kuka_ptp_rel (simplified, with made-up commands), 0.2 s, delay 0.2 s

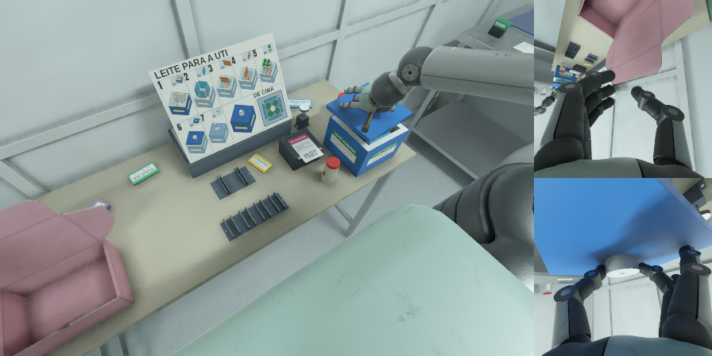R joints 97 90 -117 102 -44 -40 53, 502 -663 235, 45 -52 -73, 78 62 4, 42, tips 0 -32 144, 23 83 143, 0 28 146, -23 82 144. L joints 89 102 -79 110 -62 33 -32, 459 442 413, 44 -56 -70, 79 62 0, 24, tips 0 21 145, 23 -20 147, 0 -20 147, -23 -20 147. Torso joints 920. Base. Camera 114 -38 786, 48 -30 -82, -53 -85 0

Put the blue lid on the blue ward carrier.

R: PTP_REL {A1 -0.79, A2 -0.35, A3 -0.46, A4 -0.77, A5 1.36, A6 0.28, A7 0.04}
R: GRIP(27.8)
L: PTP_REL {A1 0.02, A2 0.08, A3 0.00, A4 0.09, A5 0.01, A6 0.01, A7 0.02}
L: GRIP(23.4)
